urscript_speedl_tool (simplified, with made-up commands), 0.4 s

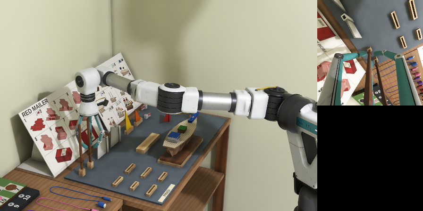R -274 996 1810, 0 100 0, 10 0 -99, 27, tips 0 -20 199, 18 10 199, -17 10 199. Base. Camera 1118, 0 41 91, 100 -1 0

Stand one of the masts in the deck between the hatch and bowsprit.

speedl(in_tool([0.002, 0.000, 0.005, 0.00, 0.00, 0.00]), a=5)
rq_move(225)
set_thumb([0.000, -0.002, 0.004])
set_index([0.002, 0.004, 0.003])
set_middle([-0.007, 0.001, 0.003])
set_base([0.000, 0.000, 0.000])
